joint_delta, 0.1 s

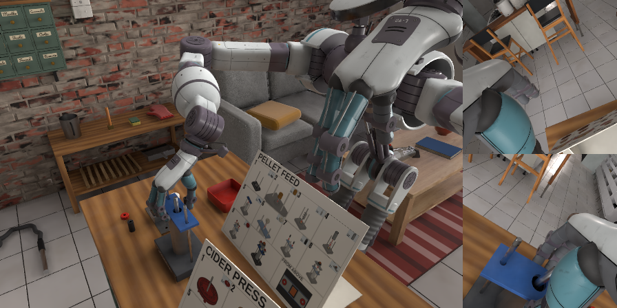R joints 120 26 -102 100 -122 70 -99, 780 43 184, 0 0 -100, 100 4 0, 54, tips 21 20 153, 34 94 155, 9 94 155. L joints 122 67 -53 92 73 -103 28, 679 524 576, 0 0 -100, -98 -19 0, 119, tips 21 14 152, 30 -130 154, 6 -130 154. Torso joints 478. Base. Camera 989 773 793, -40 -76 -51, -87 48 -3

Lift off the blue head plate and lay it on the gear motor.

R500500500500500500500483t501518497i499492499m500492498 B500500500
